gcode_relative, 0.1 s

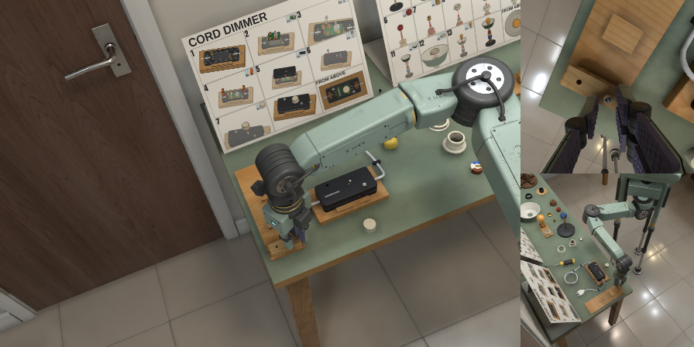R 699 -60 45, 0 0 -100, -31 -95 0, 20. Base. Camera 437 365 966, 35 -48 -80, -91 -40 -15

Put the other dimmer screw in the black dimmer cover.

G91 G1 X0.0 Y0.0 Z0.0 A0.0 B0.0 C0.0 S0.0
